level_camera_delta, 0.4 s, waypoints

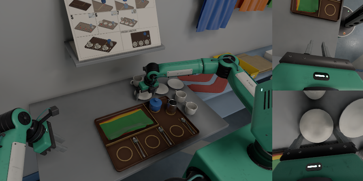R 113 755 828, -8 99 15, 88 0 47, 110. L -229 618 381, 43 87 23, 47 1 -88, 30. Base. Camera 774, 5 65 75, 100 -8 0

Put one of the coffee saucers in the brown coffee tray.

R496500508 L500500500 B500500500
